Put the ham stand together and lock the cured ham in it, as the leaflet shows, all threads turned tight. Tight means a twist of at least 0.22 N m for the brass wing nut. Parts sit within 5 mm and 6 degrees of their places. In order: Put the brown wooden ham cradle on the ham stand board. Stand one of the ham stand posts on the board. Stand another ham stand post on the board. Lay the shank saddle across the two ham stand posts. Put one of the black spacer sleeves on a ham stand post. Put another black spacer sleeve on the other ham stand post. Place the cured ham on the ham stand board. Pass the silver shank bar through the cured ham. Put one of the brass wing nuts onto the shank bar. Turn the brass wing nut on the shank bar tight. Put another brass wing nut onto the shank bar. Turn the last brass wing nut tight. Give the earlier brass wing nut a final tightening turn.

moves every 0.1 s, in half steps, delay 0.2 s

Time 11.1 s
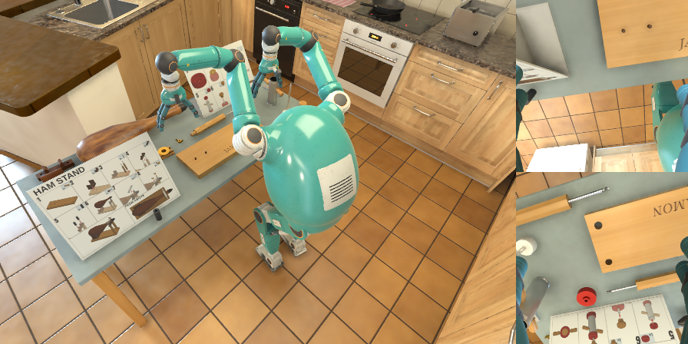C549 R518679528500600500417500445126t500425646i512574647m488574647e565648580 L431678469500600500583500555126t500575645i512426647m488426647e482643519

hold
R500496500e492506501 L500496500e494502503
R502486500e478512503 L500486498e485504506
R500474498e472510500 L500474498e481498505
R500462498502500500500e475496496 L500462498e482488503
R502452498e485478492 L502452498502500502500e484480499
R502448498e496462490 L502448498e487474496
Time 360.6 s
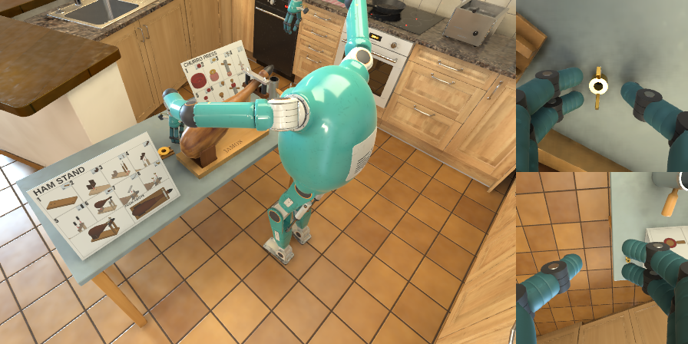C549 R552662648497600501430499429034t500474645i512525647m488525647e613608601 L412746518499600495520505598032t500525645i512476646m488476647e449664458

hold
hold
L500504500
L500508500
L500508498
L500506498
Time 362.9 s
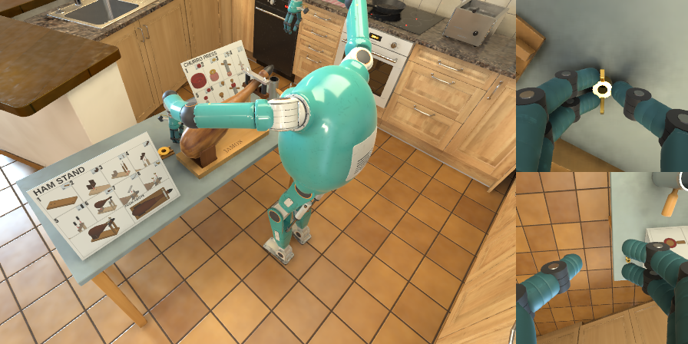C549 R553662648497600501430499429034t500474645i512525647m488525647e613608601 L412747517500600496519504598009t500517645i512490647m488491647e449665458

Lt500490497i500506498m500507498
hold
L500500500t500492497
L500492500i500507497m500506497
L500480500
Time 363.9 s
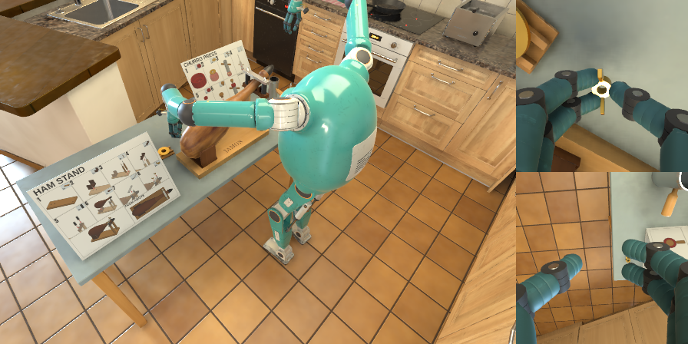C549 R552662648497600501430499429034t500474645i512525647m488525647e613608601 L413733517500600496517504598006t500515645i512490646m488493646e447657454

L553390500498460498500
L559390501498454498500
L561390503500452498500
L563392502500452498500
L563392502500450498500
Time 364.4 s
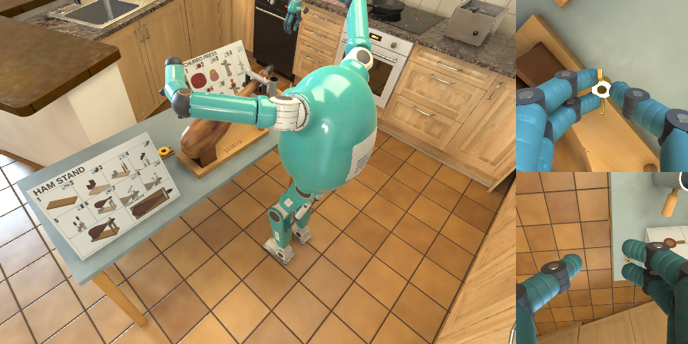C549 R552662648497600501430499429034t500474645i512525647m488525647e613608601 L426702518501600496482504598006t500515645i512490646m488493646e446642447

L561392503498452498500
L561390503498452498500
L561390503500452498500e511444504
L563396502500452498500
L580414504498450498500
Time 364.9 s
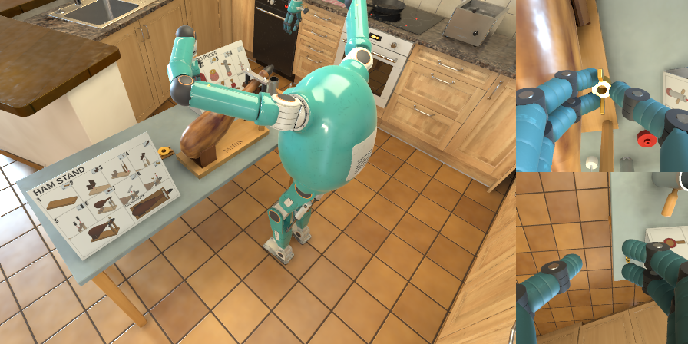C549 R552662648497600501430499429034t500474645i512525647m488525647e613608601 L444672518503600498440503580006t500515645i512490646m488493646e449628446

L598434507500448498500
L610468507500450498500
L619492510498450498500
L622500515498450498500
L621500523500452498500
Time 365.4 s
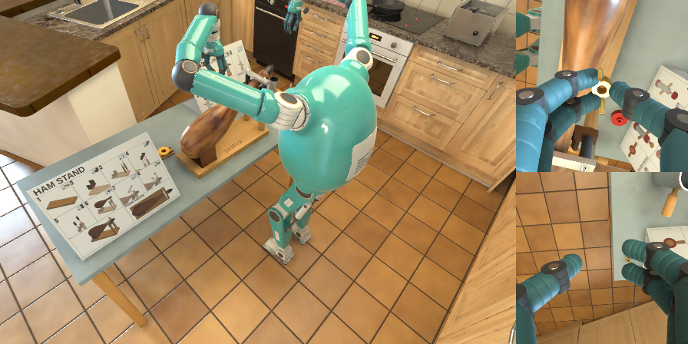C549 R552662648497600501430499429034t500474645i512525647m488525647e613608601 L468658520504600499412504548006t500515645i512490646m488493646e451619448

L614500545500450498500e525468567
L602502567500450498500e534466586
L598500580500452498500
L593502578500454498500
L579500567502460500500
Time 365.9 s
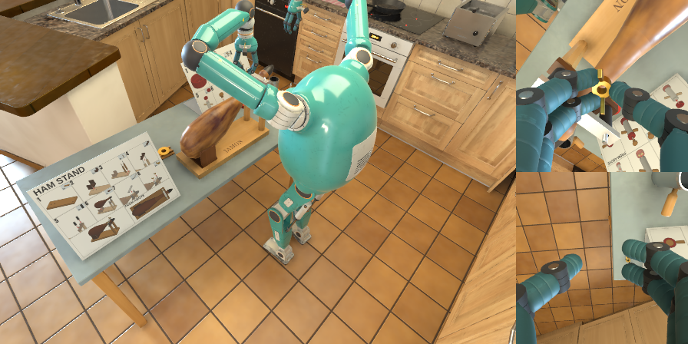C549 R552662648497600501430499429034t500474645i512525647m488525647e613608601 L498658532504600501400504503006t500515645i512490646m488493646e457611464

L561500551502468500500m500505498
L533500529500482500500
hold
hold
L498500498502500498500
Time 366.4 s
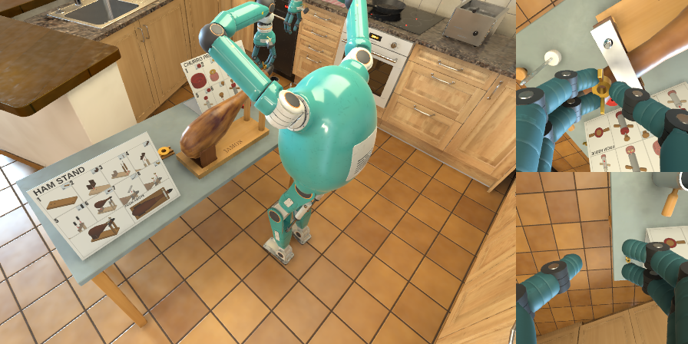C549 R553662648497600501430499429034t500474645i512525647m488525647e613608601 L515658546504600502403504476006t500515645i512490646m488493646e468606483

hold
L499500496
L503504479500506500500
L505508465500512500500
L503520467500510500500
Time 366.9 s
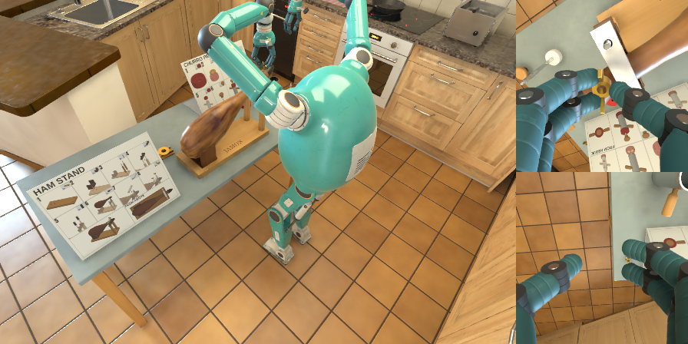C549 R552662648497600501430499429034t500474645i512525647m488525647e613608601 L514658545505600503403505476006t500515645i512490646m488493646e467606483

L503530477500506498500
L500528490
L500518498
L500508500
hold
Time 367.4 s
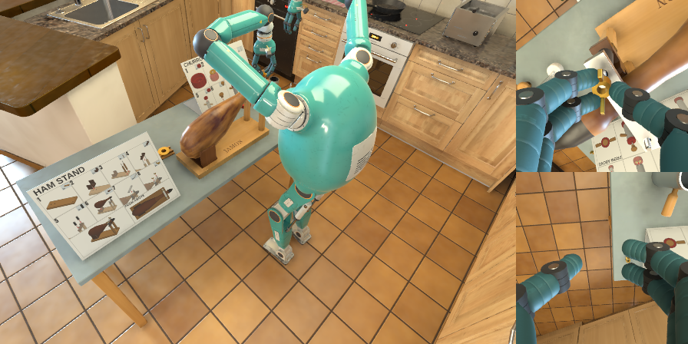C549 R552662648497600501430499429034t500474645i512525647m488525647e613608601 L515664539506600502402506482006t500515645i512490646m488493646e464609479

hold
L500502500498502502500
L502502500499506504500
L502504500
L500508500
L500512500500502500500
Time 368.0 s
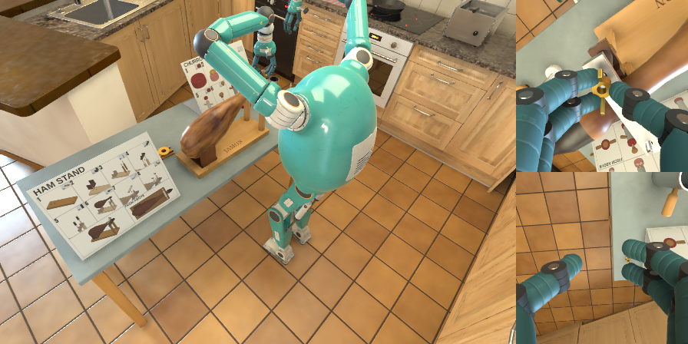C549 R552662648497600501430499429034t500474645i512525647m488525647e613608601 L515665539504600501401504484006t500515645i512490646m488493646e464609480

L500512500
L500512500
L500512500
L498510500
L500500500i500507497m500504499
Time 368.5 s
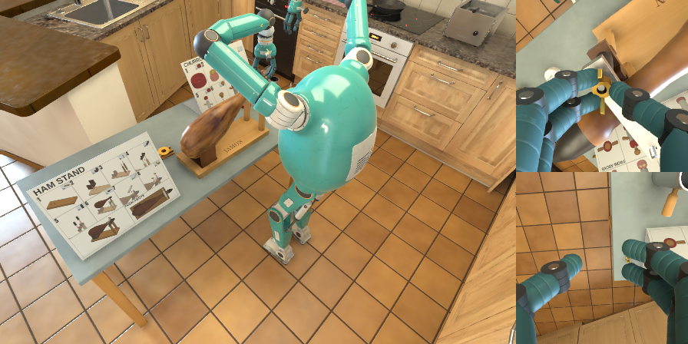C549 R552662648497600501430499429034t500474645i512525647m488525647e613608601 L516668539504600501401504486006t500515645i512490646m488493646e464610480

hold
hold
hold
hold
hold
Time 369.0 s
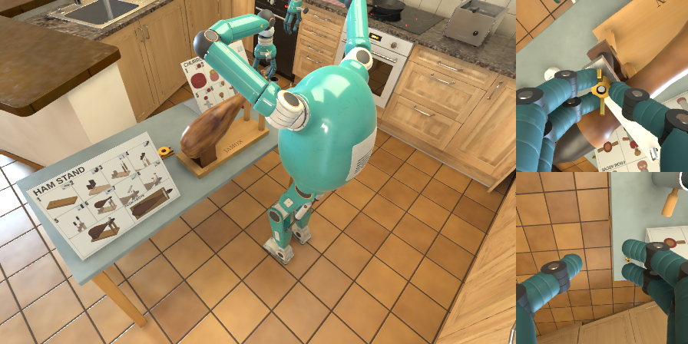C549 R552662648497600501430499429034t500474645i512525647m488525647e613608601 L516668539504600501401504486006t500514645i512490646m488493647e464610481

L498500500
L498502500498500502500
L500502500497500507500
L500502500497522509500
L500502500499558504500
L500502500500582500500
L500502498502588500500
